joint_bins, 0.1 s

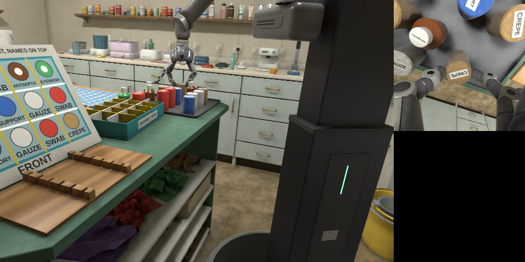R joints -15 69 22 69 -43 55 -51, 658 317 887, 0 0 -100, 17 98 0, 42, tips 0 -35 175, 30 116 164, 0 30 177, -30 117 164. Torso joints 911. Base. Camera -705 506 1109, 93 -19 -33, -19 -98 5

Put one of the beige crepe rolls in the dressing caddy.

128 127 128 129 128 129 128 45 128 128 128 128 126 129 128 129 129 128 126 129 128 128 128 128
